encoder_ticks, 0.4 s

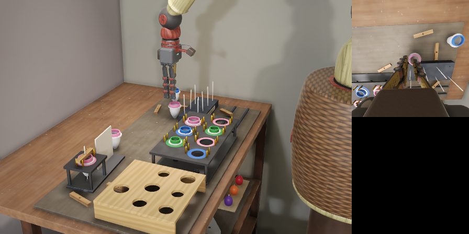R joints 17 42 31 67 1 40 -17, 680 -191 118, -1 1 -100, 0 -100 -1, 15. Torso joints 419. Base. Camera 89 1158 687, 36 -84 -41, -92 -39 0
2237,2527,2401,2812,2054,2503,1854,15,419,0,0,2048

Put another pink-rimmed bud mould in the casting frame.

2236,2529,2403,2811,2052,2496,1856,15,419,0,0,2048
